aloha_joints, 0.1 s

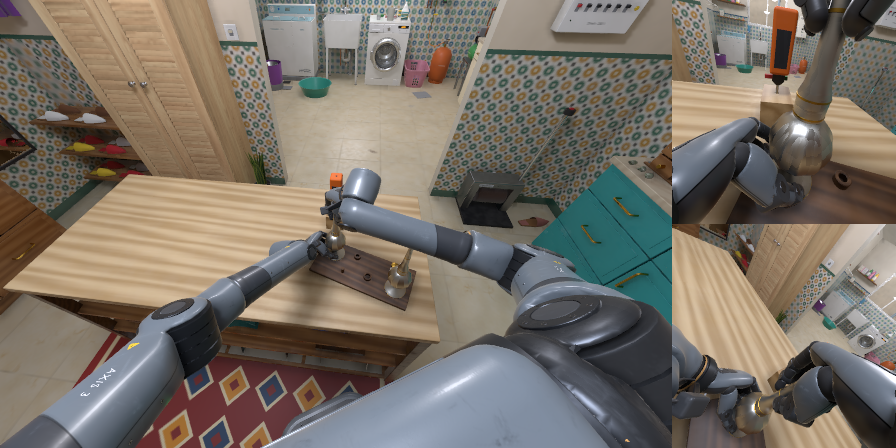R joints 22 51 -38 114 27 -69 51, 575 -205 202, -1 2 -100, 100 3 -1, 7, tips 17 35 123, 25 59 124, 6 59 124, -14 42 56. L joints 55 -3 -80 36 94 -13 26, 582 -199 27, -25 -64 -73, -95 29 7, 25, tips 21 -18 124, 26 -74 124, 6 -44 69, -13 -42 61. Torso joints 782. Base. Camera 118 -27 738, 61 -24 -75, -37 -93 0
[0.964, -0.045, -1.392, 0.624, 1.634, -0.219, 0.457, 0.26, 0.021, -0.018, 0.124, 0.026, -0.074, 0.124, 0.006, -0.044, 0.069, -0.013, -0.042, 0.061, 0.378, 0.895, -0.658, 1.986, 0.467, -1.201, 0.891, 0.07, 0.017, 0.035, 0.123, 0.025, 0.059, 0.124, 0.006, 0.059, 0.124, -0.014, 0.042, 0.056, 0.782, 0.000, 0.000, 0.000]

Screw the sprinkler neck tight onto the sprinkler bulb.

[0.951, -0.120, -1.282, 0.487, 1.700, -0.279, 0.268, 0.10, 0.018, -0.027, 0.122, 0.026, -0.067, 0.124, 0.006, -0.044, 0.069, -0.013, -0.042, 0.061, 0.423, 0.734, -0.690, 1.911, 0.243, -1.500, 1.258, 0.00, 0.020, 0.051, 0.117, 0.024, 0.050, 0.121, 0.006, 0.049, 0.119, -0.013, 0.042, 0.056, 0.781, 0.000, 0.000, 0.000]
